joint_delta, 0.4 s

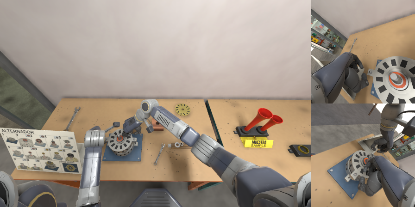R joints -10 43 -45 54 63 -72 -68, 432 133 142, -1 0 -100, -30 96 0, 7, tips 17 31 106, 18 62 108, 6 43 74, -10 40 66, -21 39 60. L joints 16 -7 -8 107 -22 -69 36, 410 303 142, 0 0 -100, -75 -66 0, 7, tips 17 -31 107, 18 -63 108, 6 -43 74, -10 -40 66, -22 -39 59. Torso joints 804. Base. Head 0 50. Camera 111 1 811, 64 0 -77, 0 -100 0

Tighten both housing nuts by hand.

R508467493513484519493501t500500500i499500500m500500500r500500500l500500500 L490498487462481528538500t500500500i500500500m500500500r500500499l500500500 B500500500
